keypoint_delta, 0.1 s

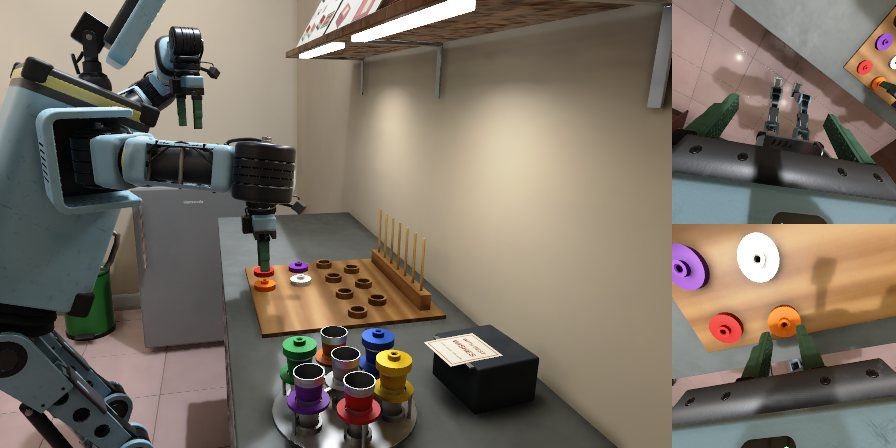R -159 385 1099, 1 100 0, 26 0 -97, 32. L -391 92 1392, 0 100 0, 57 0 -82, 110. Base. Camera 456, 0 26 97, 100 -1 0

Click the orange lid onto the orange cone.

R500519499 L500500500 B500500500
